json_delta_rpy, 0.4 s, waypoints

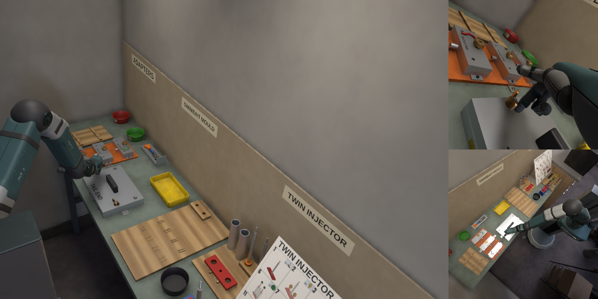R 514 -428 54, 25 -18 -95, 62 -72 30, 0, tips 52 87 90, 16 56 126, 6 44 75. Base. Camera -711 -75 1069, 63 -53 -57, -58 -81 12

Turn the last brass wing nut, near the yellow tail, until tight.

{"arm": {"position": {"x": 4.7, "y": 7.4, "z": -0.1}, "rotation": {"roll": 0.0, "pitch": 0.0, "yaw": 0.5}, "thumb": {"thumb_x": -21.0, "thumb_y": -43.0, "thumb_z": -10.5}, "index": {"index_x": -3.9, "index_y": -5.9, "index_z": -2.1}, "middle": {"middle_x": 0.0, "middle_y": 0.1, "middle_z": 0.5}}, "base": {"forward": -0.1, "left": 0.0, "turn_left": 0.0}}
